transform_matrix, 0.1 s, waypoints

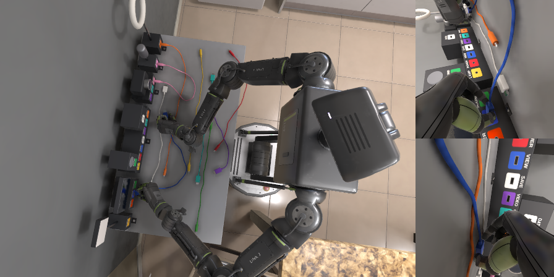R 568 -84 12, 31 -75 -58, 92 38 0, 17, tips 15 25 124, 15 69 125, 6 44 74, -9 40 66, -21 39 59. L 613 266 47, 82 14 -56, -18 98 -1, 7, tips 17 -29 124, 16 -59 125, 6 -44 67, -9 -40 59, -21 -40 53. Base. Camera 340 145 1131, 2 -14 -99, -99 -14 1
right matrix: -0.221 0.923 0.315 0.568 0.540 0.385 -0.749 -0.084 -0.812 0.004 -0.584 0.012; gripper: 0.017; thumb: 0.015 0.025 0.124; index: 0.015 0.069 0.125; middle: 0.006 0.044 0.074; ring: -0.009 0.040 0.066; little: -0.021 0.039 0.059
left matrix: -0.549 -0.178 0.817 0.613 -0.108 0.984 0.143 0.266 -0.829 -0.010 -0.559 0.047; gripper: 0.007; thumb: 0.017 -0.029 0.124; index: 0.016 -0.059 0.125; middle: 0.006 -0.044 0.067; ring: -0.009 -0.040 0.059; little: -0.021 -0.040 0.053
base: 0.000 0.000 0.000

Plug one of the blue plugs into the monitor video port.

right matrix: -0.223 0.924 0.309 0.568 0.540 0.381 -0.750 -0.083 -0.811 0.000 -0.585 0.010; gripper: 0.018; index: 0.015 0.072 0.126; middle: 0.006 0.044 0.073; ring: -0.010 0.041 0.065
left matrix: -0.551 -0.169 0.817 0.613 -0.104 0.986 0.133 0.272 -0.828 -0.012 -0.561 0.046; gripper: 0.000; thumb: 0.017 -0.049 0.118; index: 0.018 -0.044 0.119; middle: 0.006 -0.044 0.064; ring: -0.010 -0.041 0.057; little: -0.021 -0.040 0.052
base: 0.000 0.000 -0.001
